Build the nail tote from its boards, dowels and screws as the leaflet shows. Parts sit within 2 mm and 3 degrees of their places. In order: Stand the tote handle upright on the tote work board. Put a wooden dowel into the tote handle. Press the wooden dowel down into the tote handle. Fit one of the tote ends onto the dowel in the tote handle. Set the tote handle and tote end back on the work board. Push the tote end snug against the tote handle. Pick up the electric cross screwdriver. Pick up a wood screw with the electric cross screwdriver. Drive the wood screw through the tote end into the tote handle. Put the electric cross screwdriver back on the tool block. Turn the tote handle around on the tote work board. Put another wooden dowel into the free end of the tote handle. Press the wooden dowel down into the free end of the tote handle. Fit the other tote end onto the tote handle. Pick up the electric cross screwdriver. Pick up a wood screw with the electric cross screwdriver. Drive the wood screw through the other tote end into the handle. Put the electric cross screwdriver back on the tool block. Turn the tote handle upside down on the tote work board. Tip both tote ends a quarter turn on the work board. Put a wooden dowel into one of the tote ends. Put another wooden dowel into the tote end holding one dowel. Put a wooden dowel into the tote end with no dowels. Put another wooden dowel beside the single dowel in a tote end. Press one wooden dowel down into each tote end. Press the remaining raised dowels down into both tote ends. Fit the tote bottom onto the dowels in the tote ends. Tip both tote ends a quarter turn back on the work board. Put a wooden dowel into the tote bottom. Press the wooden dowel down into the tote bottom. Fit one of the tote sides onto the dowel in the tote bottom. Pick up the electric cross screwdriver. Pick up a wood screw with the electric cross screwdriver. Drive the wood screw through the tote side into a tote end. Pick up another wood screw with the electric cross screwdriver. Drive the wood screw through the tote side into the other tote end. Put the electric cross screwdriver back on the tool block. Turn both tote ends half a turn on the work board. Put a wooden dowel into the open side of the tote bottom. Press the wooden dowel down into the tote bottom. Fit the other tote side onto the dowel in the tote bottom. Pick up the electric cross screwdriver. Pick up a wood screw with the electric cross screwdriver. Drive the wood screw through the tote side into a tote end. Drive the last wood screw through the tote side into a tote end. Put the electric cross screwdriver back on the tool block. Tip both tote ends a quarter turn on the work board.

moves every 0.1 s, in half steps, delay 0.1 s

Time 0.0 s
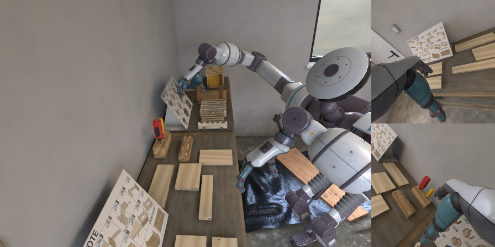C529 R500635588499600500405499469119t521486652i530630654m506630655e612619660 L553652414500600501595500531119t522514652i530370654m506370654e646641339

hold
R500496500 L500496500
R500490500e503490500 L500490500e492506504
R502480501e504478501 L500478500e488506506
R502468501e506464499 L500470500e487500507
R503460500e506454499 L502460501e488488508
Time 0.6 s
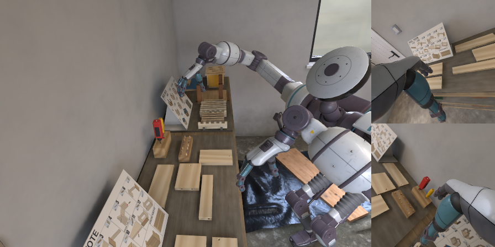C529 R500633588499600500405499469119t521486652i530630654m506630655e612617660 L553650414500600501595500531119t522514652i530370654m506370654e645642339

R501454498e507446498 L502454501e488482508
R500444500e508438496 L500444500499500502500e487474510
R500446500e508440496 L500448500e488474508
R500452500499500502500e507448498 L500452500e492472507
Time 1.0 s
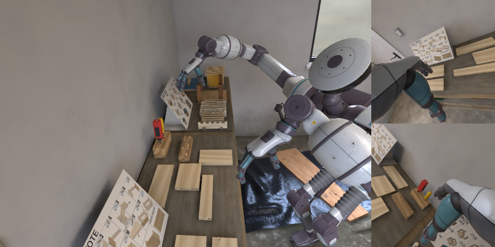C529 R500623588499600500405499469119t521486652i530630654m506630655e614606659 L553640414499600501595500531119t522514652i530370654m506370654e642639341

R500456500e507452501 L500458500e495470506
R500456500e506450499 L500456500e497466507
R500454500e506446499 L499454502e497464507
R500450500e505442497 L500448500e495462506
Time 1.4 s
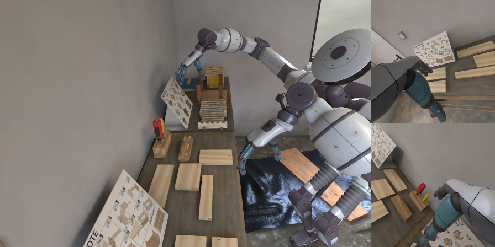C529 R500614588499600500405499469119t521486652i530630654m506630655e615595659 L553631414499600500595501531119t522514652i530370654m506370654e641633342

R502452501e505446497 L500450500e497464507
R502456501e506450499 L502454501e498466506
R500454500e506448499 L502456501e501464506
R500450500e507442498 L500450500e501460506
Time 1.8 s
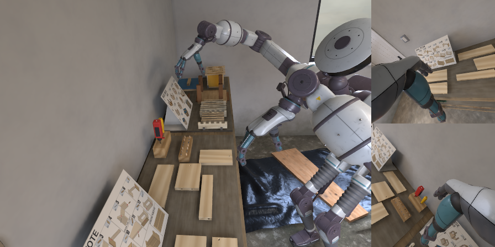C529 R501604588499600500405499469119t521486652i530630654m506630655e616584658 L553621414499600500595501531119t522514652i530370654m506370654e640625344

R500446500e507442498 L500448500e499458507
R502452501e507444498 L500452500e502460507
R500452500e508444499 L502452501499500502500e503458505
R502456501e508446499 L500454500e506460505
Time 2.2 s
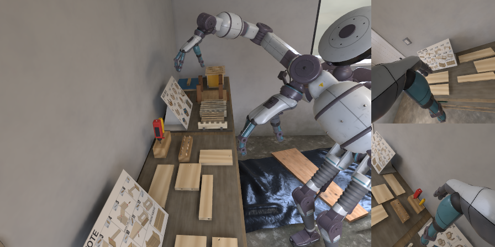C529 R501594589499600499405499469119t521486652i530630654m506630655e617573658 L553611414499600500595501531119t522514652i530370654m506370654e640617345

R503452500500500503500e508444499 L500452500e505460507
R503450500e511440499 L500450500e507458508
R501450498e510436498 L502450501e508456509
R500448500e509432495 L502448501e511454509
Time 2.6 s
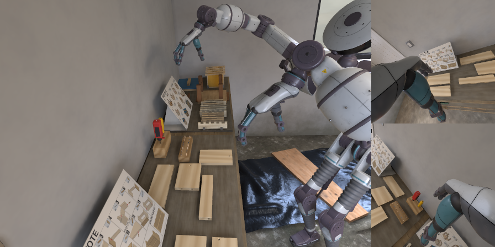C529 R501584589498600500405498469119t521486652i530630654m506630655e619561657 L553602414498600500595501531119t522514652i530370654m506370654e641609346

R500452500e511432496 L502452501e511456509
R499454502e511434496 L500454500e512458510
R502458501e511434496 L500458500e514460511
R500460500e511432493 L500460500e516462513
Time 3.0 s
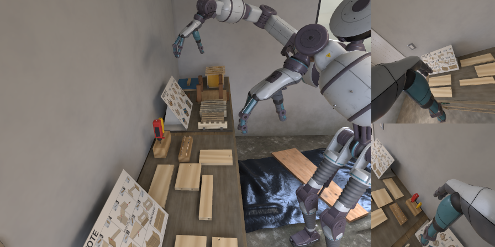C529 R501575589498600500405498469119t521486652i530630654m506630655e621547656 L554592414499600500595501531119t522514652i530370654m506370654e643599348

R498468499500500500500e509434492 L498468499e517466514
R496480499e506442492 L498480499e520474513
R494492498500500497500e502460494 L496492499501500498500e513490513
R494504498 L496504499e500506510
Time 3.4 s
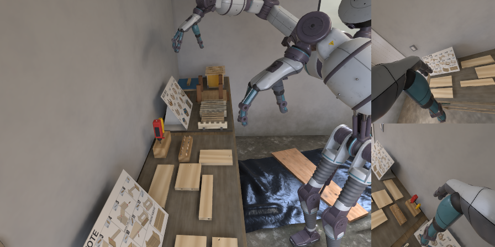C529 R501568589498600500405498469119t521486652i530630654m506630655e622534655 L553585414499600500595501531119t522514652i530370654m506370654e646592351

R496510499 L494510501e493514505
R497502500
hold
hold
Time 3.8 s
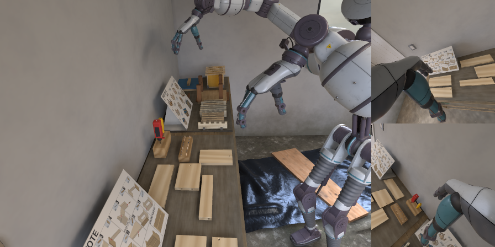C529 R499569588500600500405500469119t521486652i530630654m506630655e622532654 L552587414500600501595500531119t522514652i530370654m506370654e646594353

hold
B501501498
B506505488
B515512472
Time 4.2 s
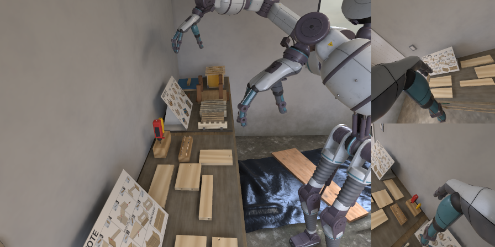C529 R500569588499600500405499469119t521486652i530630654m506630655e622532654 L553586414499600500595501531119t522514652i530370654m506370654e646594352

L497500497 B524519455
B532524441
B537528431
B541530425
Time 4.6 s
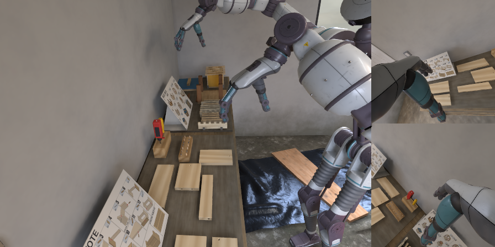C529 R504569601499600500402499480119t521486652i530630654m506630655e632532653 L538586421499600500598501521119t522514652i530370654m506370654e624594350

B541531425
B539529428
B535526436
B528521447
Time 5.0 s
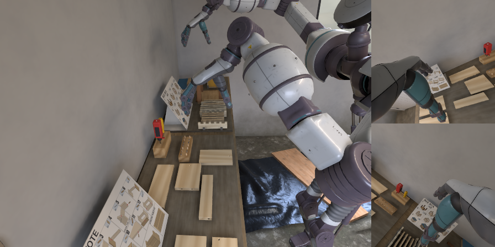C529 R514569621499600500400499500119t521486652i530630654m506630655e651532646 L510586438500600501600500500119t522514652i530370654m506370654e580594352

B520515463
B510508480
hold
hold
